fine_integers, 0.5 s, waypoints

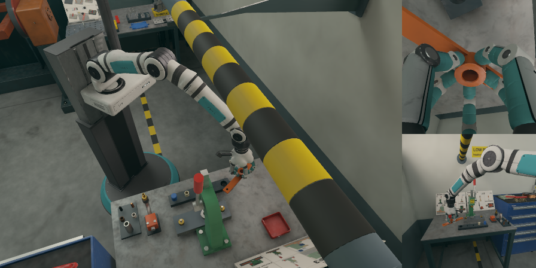R 784 39 97, 13 -2 -99, 45 89 3, 33, tips 0 -23 146, 24 -8 146, 15 21 146, -14 20 146, -22 -7 146. Base. Camera 997 -601 1065, -38 56 -73, 84 53 -3
78388,3938,9702,6964,29303,79,3291,0,-2298,14582,2416,-809,14605,1526,2083,14558,-1395,2023,14590,-2161,-727,14587,0,0,0

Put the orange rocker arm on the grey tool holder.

71464,-2770,7709,12490,27462,-222,1828,0,-122,13292,-571,313,12613,-198,-493,12669,454,-583,12614,702,357,12607,15,-8,2
